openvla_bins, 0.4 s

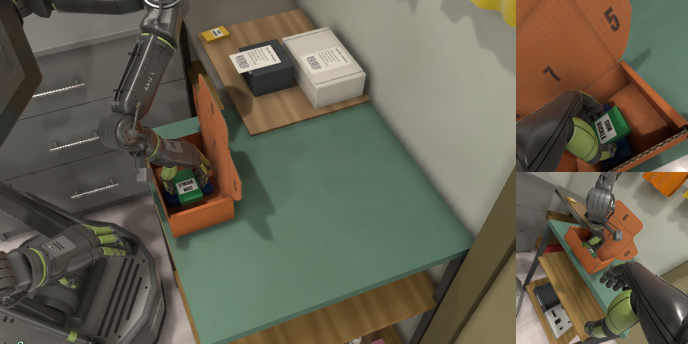R -292 158 950, 14 49 86, 60 -73 32, 70, tips 15 4 125, 21 89 126, 4 89 125, -13 90 122, -27 91 109. L -155 29 1196, 2 64 77, -93 28 -22, 46, tips 15 -15 124, 21 -75 126, 4 -76 125, -12 -75 122, -27 -72 109. Base. Camera 1728, -1 -64 -77

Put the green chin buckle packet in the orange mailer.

128 128 128 128 128 128 186 128 128 128 128 128 128 128 128 128 128 128 128 128 128 128 128 126 125 128 128 128 127 127 142 130 128 119 130 128 123 129 128 125 128 128 126 128 128 128 128
